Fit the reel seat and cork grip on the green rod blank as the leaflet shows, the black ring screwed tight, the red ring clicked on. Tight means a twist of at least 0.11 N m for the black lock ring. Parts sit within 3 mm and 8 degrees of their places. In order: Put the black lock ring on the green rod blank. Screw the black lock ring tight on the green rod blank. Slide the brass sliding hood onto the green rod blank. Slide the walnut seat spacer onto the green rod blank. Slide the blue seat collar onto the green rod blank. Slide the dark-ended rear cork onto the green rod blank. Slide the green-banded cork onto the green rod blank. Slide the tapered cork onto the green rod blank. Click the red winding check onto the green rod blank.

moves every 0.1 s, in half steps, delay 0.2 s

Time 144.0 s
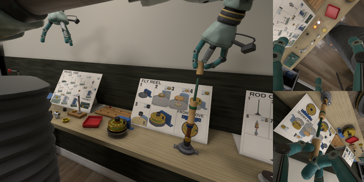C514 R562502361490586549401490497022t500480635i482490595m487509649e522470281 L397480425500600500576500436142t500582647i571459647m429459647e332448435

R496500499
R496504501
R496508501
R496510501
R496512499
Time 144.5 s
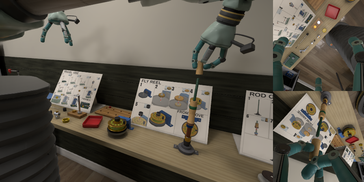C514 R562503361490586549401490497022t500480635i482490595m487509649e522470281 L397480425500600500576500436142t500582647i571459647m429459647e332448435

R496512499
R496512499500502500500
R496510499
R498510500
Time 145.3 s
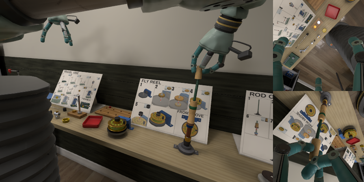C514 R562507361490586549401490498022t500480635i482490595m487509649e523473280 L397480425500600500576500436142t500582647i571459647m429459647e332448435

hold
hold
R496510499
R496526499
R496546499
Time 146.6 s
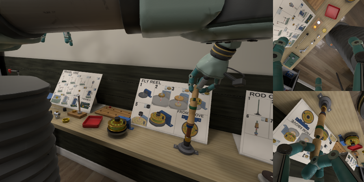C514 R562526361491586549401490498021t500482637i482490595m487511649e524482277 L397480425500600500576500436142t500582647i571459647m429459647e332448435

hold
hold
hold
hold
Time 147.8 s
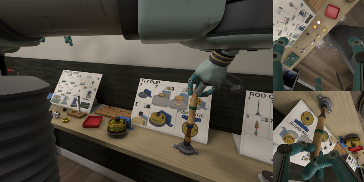C514 R562529361491586550400490498021t500482637i482490595m486511649e524484276 L397480425500600500576500436142t500582647i571459647m429459647e332448435

Rt500495499m497502499
Rt500495500m497504499
Rt500498500m497503499
Rt500500501m497502499
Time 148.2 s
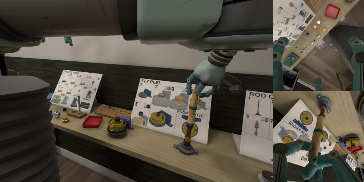C514 R561530361490586549401490498029t500475637i482490595m481510648e524484276 L397480426500600500577500436142t500582647i571459647m429459647e332448435

Rm497502499
Rm497501500
hold
hold
R486490482
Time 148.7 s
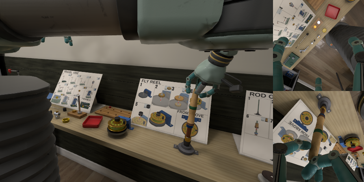C514 R562530361490586549401490498034t500473637i482490595m476514647e524484276 L397480426500600500576500436142t500582647i571459647m429459647e332448435

R473486466
R451480450
R430482451
R412498488
R402516535
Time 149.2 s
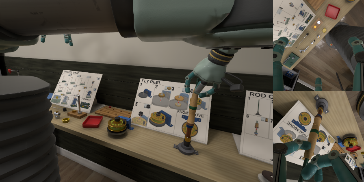C514 R558528357491587549401490498034t500473637i482490595m476514647e523484270 L397480426500600500576500436142t500582647i571459647m429459647e332448435

R396530575
R394534593e511506554
R393534595501500502500
R394534593
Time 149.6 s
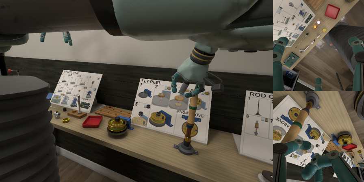C514 R544530359491587549400490498034t500473637i482490595m476514647e522485266 L397480425500600500577500436142t500582647i571459647m429459647e332448435

R394534593
R396536593
R397536596
R397536598
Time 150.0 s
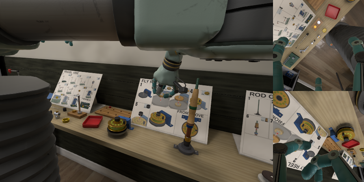C514 R527536375490586549401489498034t500473637i482490595m476514647e524487276 L397480426500600500576500436142t500582647i571459647m429459647e332448435

R399536598502500500500e495516610
R401536599e487516614
R405536600501500502500
R406536602
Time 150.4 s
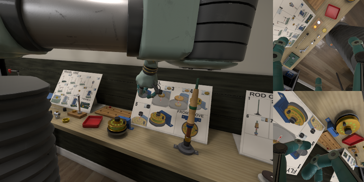C514 R511543392490586549401489498034t500473637i482490595m476514647e524489292 L397480426500600500576500436142t500582647i571459647m429459647e332448435

R407536604501502502500
R409534605
R409536605
R411534607
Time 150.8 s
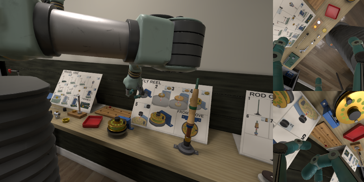C514 R495549409489586550401488498034t500473637i482490595m476514647e521493312 L397480426500600500576500436142t500582647i571459647m429459647e332448435

R413536608502500500500e433528617
R417534609e426526613
R417536609e417526609
R417536609502500500500
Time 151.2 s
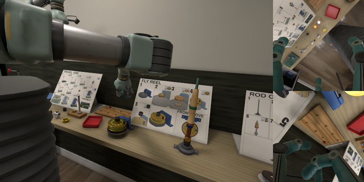C514 R481555427488586550401487499034t500473637i482490595m476514647e512498331 L396480426500600500576500436142t500582647i571459647m429459647e332448435

R417536609
R419536607504502501500
R425544599
R435550587
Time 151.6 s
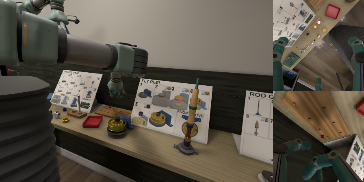C514 R469561443488586550401487499034t500473637i482490595m476514647e497502350 L396480426500600500576500436142t500582647i571459647m429459647e332448435

R454556559
R475552533
R491536510
R498518501
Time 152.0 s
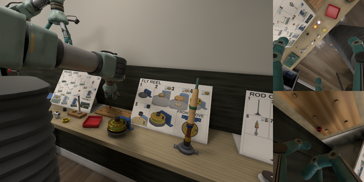C514 R456570461488585551401486499035t500473637i482490595m476514647e479508363 L396480426500600500576500436142t500582647i571459647m429459647e333448435

hold
hold
hold
hold
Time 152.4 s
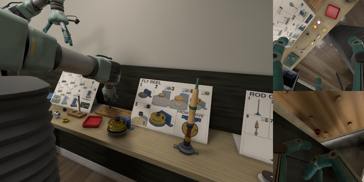C514 R455575463488585551401486499034t500473637i482490595m476514647e475512364 L396480426500600500576500436142t500582647i571459647m429459647e333448435

hold
R501496494
R502496492
hold
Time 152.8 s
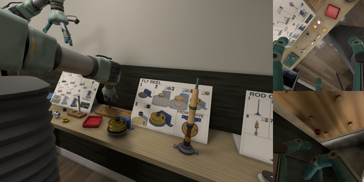C514 R455575463488585552401487499034t500473637i482490595m476514647e475512364 L396480426500600500576500436142t500582647i571459647m429459647e333448435

R502496492
R501496494
hold
hold
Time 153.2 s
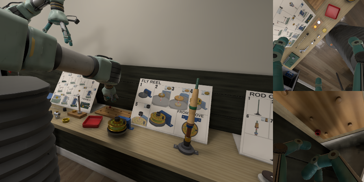C514 R455575463488585552401487499034t500473637i482490595m476514647e476512364 L396480426500600500576500436142t500582647i571459647m429459647e333448435

R500512498497500495500
R500532500494500490500
R498552501
R498560500495500495500
R499556496
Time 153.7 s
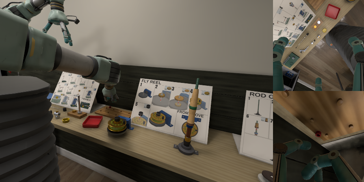C514 R456577463490586550401489499035t500473637i482490595m476514647e474512365 L396480426500600500576500436142t500582647i571459647m429459647e333448435

R501544494
R500526494
hold
hold
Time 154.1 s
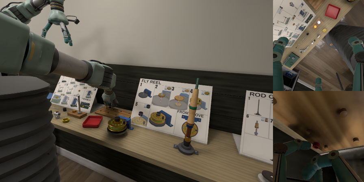C514 R455587463492587548400491499034t500473637i482490595m476514647e467517366 L396480426500600500576500436142t500582647i571459647m429459647e333448435

Rt500501499
hold
Rt500500499
Rt500502499m504498501
Rt500508499
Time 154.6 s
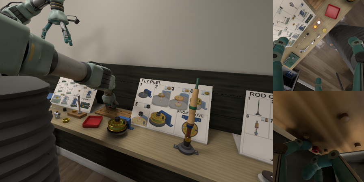C514 R455589463492587548400491500034t500474636i482490595m476514647e466518366 L396480426500600500576500436142t500582647i571459647m429459647e333448435

Rt500507500
Rt500507500m504498500
Rm504498501
Rt500502501
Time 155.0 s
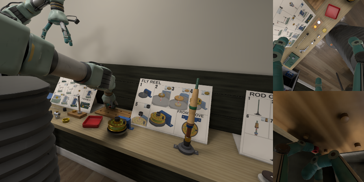C514 R455589463492587548400491500027t500480636i482490595m479512648e466518366 L396480426500600500576500436142t500582647i571459647m429459647e333448435

Rm504498501
Rm504498500
Rm505497499
Rm505497499
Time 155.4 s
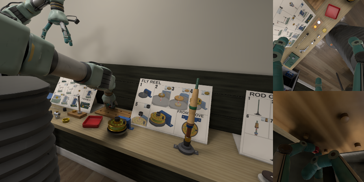C514 R455589463492587548400491500022t500483637i482490595m483510649e466518366 L396480426500600500576500436142t500582647i571459647m429459647e333448435

Rm505497499
Rm505497499
Rm505497499
Rt500501498m505496498
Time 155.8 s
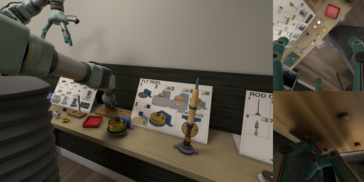C514 R455589463492587549400491500020t500483637i482490595m486508649e466518366 L396480426500600500576500436142t500582647i571459647m429459647e333448435

hold
hold
Rt500501498m505497498
Rt500502498
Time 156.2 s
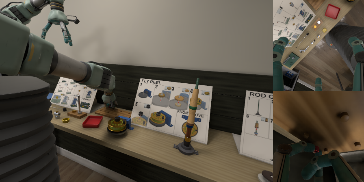C514 R455588463492587549400491500019t500483636i482490595m487508649e466518366 L396480426500600500576500436142t500582647i571459647m429459647e333448435

R501490494t500503498
R501470494t500504498
R499444496t500504498
R499414496t500505498
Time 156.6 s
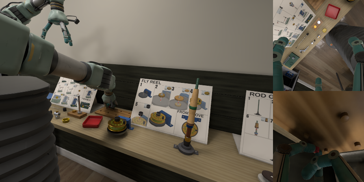C514 R456588463492587548400491500018t500484634i482490595m488508649e466518366 L396480426500600500576500436142t500582647i571459647m429459647e333448435

R510398486t500504499
R529394468
R551404445t500502500
R573420426t500501500
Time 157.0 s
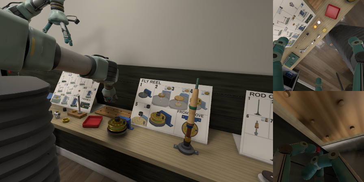C514 R456575463492587549400491500017t500485634i482490595m489510649e472511366 L396480426500600500576500436142t500582647i571459647m429459647e333448435

R584432414
R591438410500498500500
R592438408
R592438408
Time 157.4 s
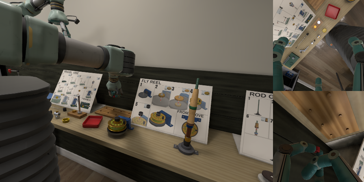C514 R468562452492587549400491500018t500485635i482490595m489509649e489502357 L397480426500600500576500436142t500582647i571459647m429459647e333448435

R592438408
R593440408500498502500
R593440408
R593440408
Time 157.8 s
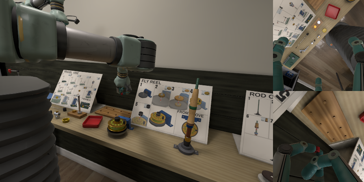C514 R483553437492587549400492499018t500485635i482490595m489509649e505496342 L396480426500600500576500436142t500582647i571459647m429459647e332448435

R593440408
R593440408e543466410
R593440408500498500500e536464408
R592440408
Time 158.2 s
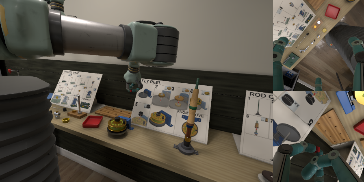C514 R499543422491587549400491499018t500485635i482490595m489509649e515491326 L396480426500600500576500436142t500582647i571459647m429459647e332448435

R592442408
R591438410
R593438410
R593440408
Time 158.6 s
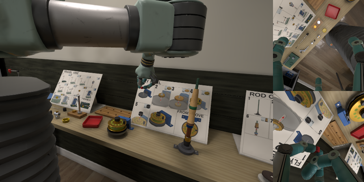C514 R514534407491587549400491498018t500485635i482490595m489509649e521485310 L397480426500600500576500435142t500582647i571459647m429459647e332449435

R593440408
R591440410498498500500
R591440410
R591440410
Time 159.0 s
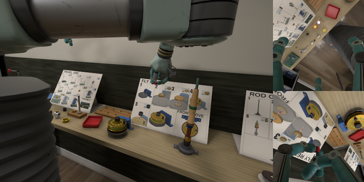C514 R529524393491587549400491498018t500485635i482490595m489509649e523481296 L397480426500600500576500436142t500582647i571459647m429459647e332448435

R591440410
R591440410
R589440411500498500500
R588442413
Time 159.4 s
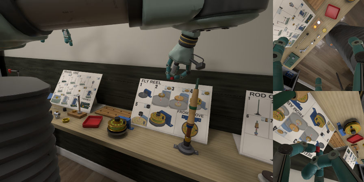C514 R545515378490587548400491497018t500485635i482490595m489509649e523477286 L397480426500600500576500436142t500582647i571459647m429459647e332448435

R578452421
R558476441
R535496461
hold
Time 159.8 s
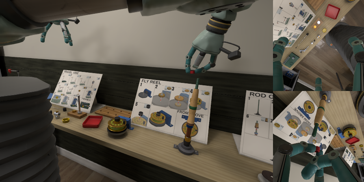C514 R559506364490587548401491496018t500485635i482490595m489509649e523473282 L397480425500600500576500436142t500582647i571459647m429459647e332448435

hold
R499498498
hold
hold
hold
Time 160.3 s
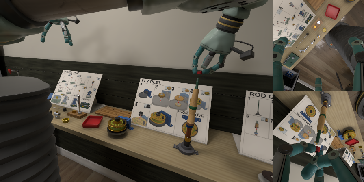C514 R563507361490587548401491496018t500485635i482490595m489509649e523473281 L397480426500600500576500436142t500582647i571459647m429459647e332448435

hold
R495496503
hold
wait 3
R496500499502500500500
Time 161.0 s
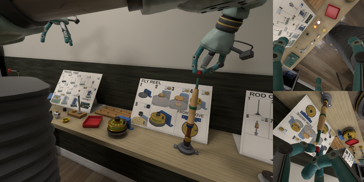C514 R562507361490587548401491496018t500485635i482490595m489509649e523473281 L397480426500600500576500436142t500582647i571459647m429459647e332448435

R498504500505500505500
R500506500507500512500
R500510498509500515500
R500512500507500514500
R500512500506500510500
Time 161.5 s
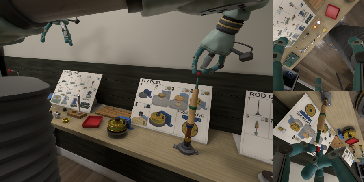C514 R562507361489586549401489496018t500485635i482490595m489509649e523474281 L397480425500600500576500436142t500582647i571459647m429459647e332448435

R498510500
R496510499
R496510499
R496510499
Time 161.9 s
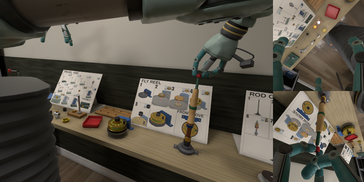C514 R563510362482583553402482495018t500485635i482490595m489509649e523476282 L397480426500600500576500436142t500582647i571459647m429459647e332448435

R496508499
hold
hold
hold
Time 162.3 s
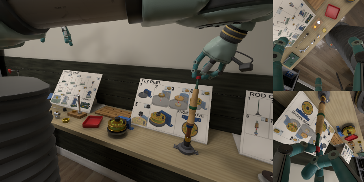C514 R563512362482583553402482495018t500485635i482490595m489509649e523477282 L397480425500600500576500436142t500582647i571459647m429459647e332448435

R496510499
R496520499
R496532499
R496534501
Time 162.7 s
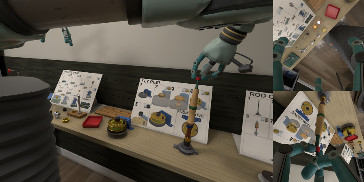C514 R563513362482583553402482495018t500485635i482490595m489509649e523477282 L397480425500600500576500436142t500582647i571459647m429459647e332448435

R496532499
R496524499
R496518499
R496514499
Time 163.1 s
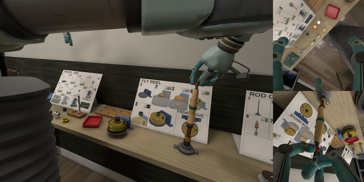C514 R563519362482583553402482495018t500485635i482490595m489509649e524480281 L397480425500600500576500436142t500582647i571459647m429459647e332448435

R496510499
hold
hold
hold
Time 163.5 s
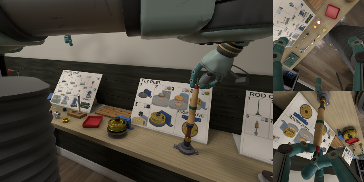C514 R563521362482583553402482495017t500485635i482490595m489509649e524482280 L397480425500600500576500436142t500582647i571459647m429459647e332448435

hold
R496496501
R496494501
R496492501
R496490501
hold
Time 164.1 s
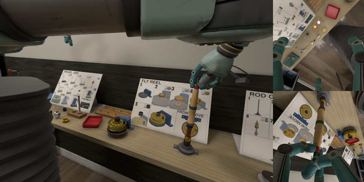C514 R563521362482583553402482495018t500484635i482490595m489509649e524482280 L397480425500600500576500436142t500582647i571459647m429459647e332448435

hold
hold
Rt500494500m496502499
Rt500494501m496501500
Rt500495500m495499500
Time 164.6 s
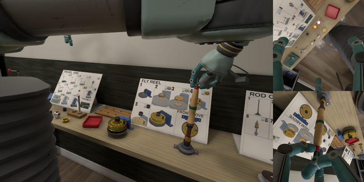C514 R563521362482583553402482495017t500484636i482490595m490509649e524482280 L397480425500600500576500436142t500582647i571459647m429459647e332448435

R497496497t500493501m495500499
Rt500493502m496501500
Rt500492502m496502500
Rm496502499
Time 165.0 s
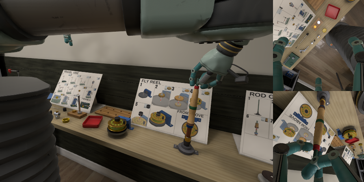C514 R562520362482583553402482495025t500476636i482490595m485509648e524481280 L397480425500600500576500436142t500582647i571459647m429459647e332448435

Rm496502499
Rm496502499
Rm497502499
Rm496502499
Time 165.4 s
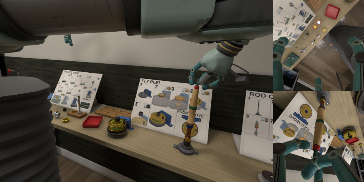C514 R562520362482583553402482495033t500470638i482490595m480511647e524481280 L397480425500600500576500436142t500582647i571459647m429459647e332448435

Rm496503500
Rm496503500
hold
R492494492t500483508i527516540m476514500
